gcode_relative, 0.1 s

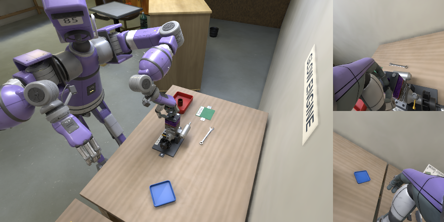R 428 -273 261, -1 0 -100, 100 -1 -1, 69, tips 15 5 125, 21 89 125, 4 89 126, -12 89 122. L 475 90 159, 0 -1 -100, -58 -82 1, 5, tips 18 -33 106, 18 -61 108, 6 -43 74, -10 -40 66. Base. Camera 876 -425 796, -46 58 -68, 79 61 -1

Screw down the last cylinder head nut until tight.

T1 G91 G1 X0.0 Y0.0 Z0.0 A0.0 B0.0 C0.0 S69.1
T2 G91 G1 X0.1 Y-0.7 Z-0.1 A0.0 B0.1 C7.0 S4.5
